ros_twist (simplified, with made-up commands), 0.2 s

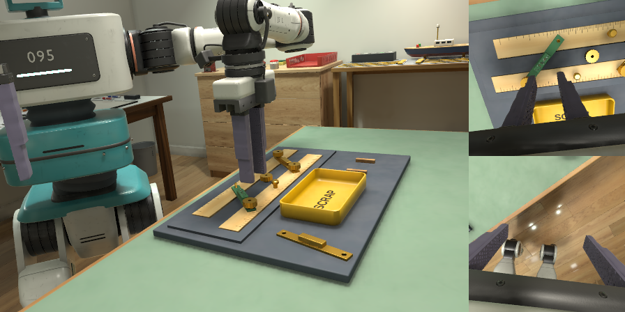R 484 -67 170, 0 0 -100, 0 -100 0, 128. L 397 332 75, -1 0 -100, -68 74 1, 35. Base. Camera 1011 135 307, -92 25 -30, 29 95 -10

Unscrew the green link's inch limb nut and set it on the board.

right_twist: {linear: {x: 0.000, y: 0.000, z: 0.000}, angular: {x: 0.00, y: 0.00, z: 0.00}}
right_gripper: {position: 0.128}
left_twist: {linear: {x: 0.088, y: -0.063, z: -0.011}, angular: {x: -0.01, y: -0.02, z: -2.17}}
left_gripper: {position: 0.035}
cmd_vel: {linear: {x: 0.000, y: 0.000}, angular: {z: 0.00}}
